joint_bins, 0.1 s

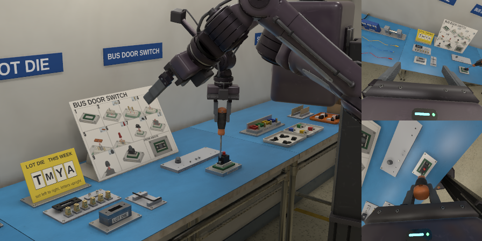R joints 106 40 -115 126 -71 1 59, 363 -132 1105, 1 1 -100, -91 -42 -1, 31. L joints 113 147 -68 132 -83 34 -99, 255 463 1327, 73 -23 -64, -16 -97 16, 110. Torso joints 920. Base. Camera -199 1287 1510, 44 -86 -26, -89 -46 0

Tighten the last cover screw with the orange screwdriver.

132 127 124 127 132 131 171 50 128 128 129 128 128 128 128 255 127 128 128 128
